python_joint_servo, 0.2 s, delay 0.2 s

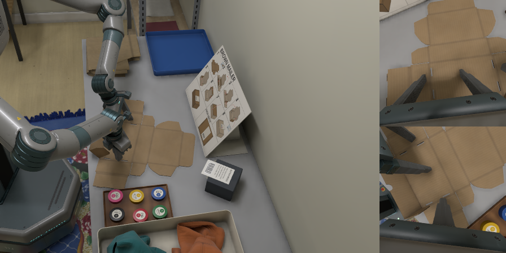R joints 73 33 -107 96 74 -57 12, 576 -144 820, 3 14 -99, 82 -57 -5, 0. L joints 69 18 -111 99 42 -70 99, 575 35 798, 35 0 -94, 1 -100 0, 108. Torso joints 820. Base. Camera 837 -1083 2092, 0 67 -74, 99 9 9
right.servo_j([1.280, 0.584, -1.875, 1.670, 1.283, -1.002, 0.216])
right.gripper.move(0.000)
left.servo_j([1.204, 0.309, -1.934, 1.728, 0.735, -1.218, 1.728])
left.gripper.move(0.108)
torso.move(0.820)
base.move(0.000, 0.000, 0.000)

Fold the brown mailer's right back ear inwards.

right.servo_j([1.282, 0.519, -1.838, 1.479, 1.279, -1.178, 0.847])
left.servo_j([1.187, 0.307, -1.945, 1.699, 0.727, -1.183, 1.706])
torso.move(0.818)
